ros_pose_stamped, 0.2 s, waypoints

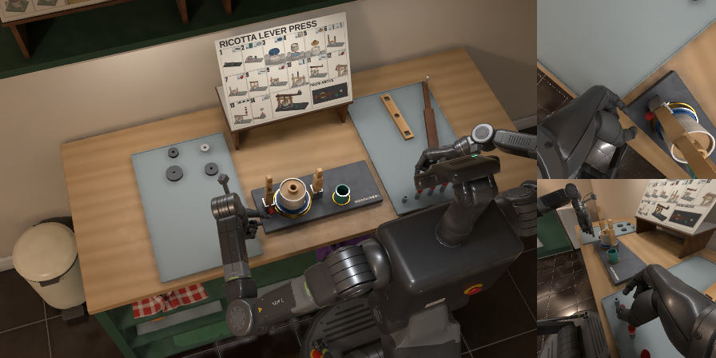R 325 -221 106, -40 51 -76, 74 67 7, 13, tips 16 25 123, 16 63 123, 6 43 73, -10 40 65, -21 39 58. L 379 295 73, -4 -85 -53, -11 -52 85, 16, tips 15 -25 124, 15 -68 126, 6 -44 71, -10 -39 63, -21 -39 58. Base. Camera -403 583 1708, 48 -19 -86, -35 -94 1
right_pose: {position: {x: 0.3250, y: -0.2206, z: 0.1063}, orientation: {x: -0.367, y: -0.864, z: -0.167, w: 0.301}}
right_gripper: {position: 0.0128}
right_thumb: {thumb_x: 0.0156, thumb_y: 0.0253, thumb_z: 0.1231}
right_index: {index_x: 0.0163, index_y: 0.0626, index_z: 0.1233}
right_middle: {middle_x: 0.0065, middle_y: 0.0435, middle_z: 0.0727}
right_ring: {ring_x: -0.0098, ring_y: 0.0404, ring_z: 0.0647}
right_little: {little_x: -0.0212, little_y: 0.0394, little_z: 0.0585}
left_pose: {position: {x: 0.3787, y: 0.2950, z: 0.0733}, orientation: {x: 0.872, y: -0.058, z: 0.011, w: 0.485}}
left_gripper: {position: 0.0158}
left_thumb: {thumb_x: 0.0154, thumb_y: -0.0253, thumb_z: 0.1244}
left_index: {index_x: 0.0151, index_y: -0.0685, index_z: 0.1256}
left_middle: {middle_x: 0.0062, middle_y: -0.0438, middle_z: 0.0710}
left_ring: {ring_x: -0.0099, ring_y: -0.0395, ring_z: 0.0633}
left_little: {little_x: -0.0215, little_y: -0.0393, little_z: 0.0579}
base: {forward: 0.0000, left: 0.0000, turn_left: 0.000}

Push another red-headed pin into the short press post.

right_pose: {position: {x: 0.3208, y: -0.2196, z: 0.1003}, orientation: {x: -0.387, y: -0.841, z: -0.164, w: 0.341}}
right_gripper: {position: 0.0097}
right_thumb: {thumb_x: 0.0158, thumb_y: 0.0277, thumb_z: 0.1230}
right_index: {index_x: 0.0160, index_y: 0.0653, index_z: 0.1242}
right_middle: {middle_x: 0.0055, middle_y: 0.0435, middle_z: 0.0738}
right_little: {little_x: -0.0211, little_y: 0.0394, little_z: 0.0584}
left_pose: {position: {x: 0.3666, y: 0.3147, z: 0.0842}, orientation: {x: 0.873, y: -0.134, z: 0.025, w: 0.468}}
left_gripper: {position: 0.0155}
left_thumb: {thumb_x: 0.0156, thumb_y: -0.0251, thumb_z: 0.1244}
left_index: {index_x: 0.0149, index_y: -0.0679, index_z: 0.1255}
left_middle: {middle_x: 0.0061, middle_y: -0.0435, middle_z: 0.0733}
left_ring: {ring_x: -0.0100, ring_y: -0.0396, ring_z: 0.0644}
left_little: {little_x: -0.0215, little_y: -0.0394, little_z: 0.0595}
base: {forward: 0.0000, left: 0.0001, turn_left: 0.000}
